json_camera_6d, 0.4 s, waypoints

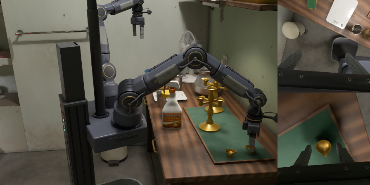R 501 233 1297, 3 94 34, -33 33 -88, 62. L -3 -375 1920, 3 94 34, 39 30 -87, 110. Base. Camera 727, -3 -94 -34
{"right": {"position": [0.501, 0.233, 1.297], "rotation": [0.943, 0.087, -0.321, -0.332, 0.327, -0.885], "gripper": 0.062}, "left": {"position": [-0.003, -0.375, 1.920], "rotation": [0.920, -0.160, 0.358, 0.391, 0.299, -0.871], "gripper": 0.110}, "base": [0.000, 0.000, 0.000]}

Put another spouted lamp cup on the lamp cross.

{"right": {"position": [0.502, 0.251, 1.303], "rotation": [0.943, 0.085, -0.321, -0.331, 0.328, -0.885], "gripper": 0.062}, "left": {"position": [-0.003, -0.375, 1.920], "rotation": [0.920, -0.161, 0.358, 0.391, 0.299, -0.871], "gripper": 0.110}, "base": [0.000, 0.000, 0.000]}
